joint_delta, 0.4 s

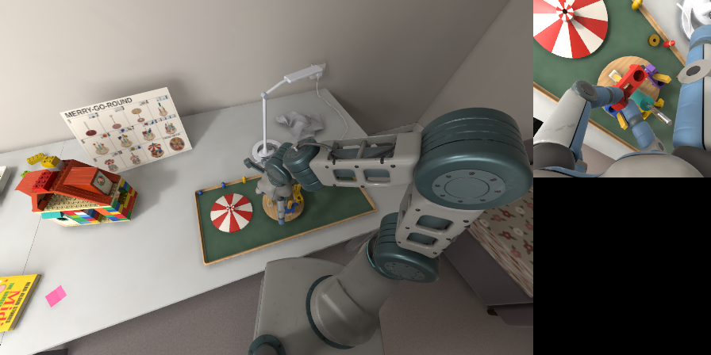R joints 41 -113 7 125 17 34 126, 378 205 924, 29 13 -95, 42 -91 0, 4, tips 0 -12 157, 109 0 151, 0 12 157, -109 0 151. Torso joints 565. Base. Head 8 55. Camera 11 173 1527, 57 8 -82, 14 -99 0

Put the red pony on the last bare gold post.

R498496514508504478514496t500518489i500500500m500472480r500500500
